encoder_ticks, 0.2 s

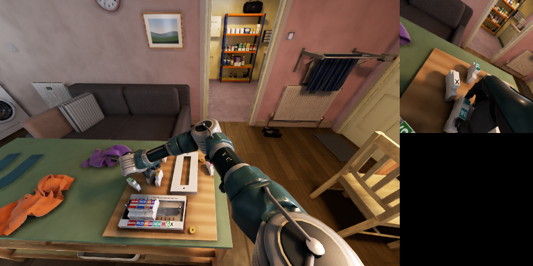R joints 80 26 -107 82 48 -83 125, 625 -125 879, 6 4 -100, 57 -82 0, 24, tips 15 19 124, 15 71 125, 7 44 73, -10 40 65, -21 39 58. Torso joints 755. Base. Camera 122 -57 1489, 61 -49 -63, -63 -78 0
2961,2343,830,2985,2597,1102,3473,24,15,19,124,15,71,125,7,44,73,-10,40,65,-21,39,58,755,0,0,2048

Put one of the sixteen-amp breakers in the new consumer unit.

2996,2357,837,3016,2621,1077,3464,9,17,42,119,18,48,118,7,44,70,-10,40,62,-20,39,56,758,0,0,2048
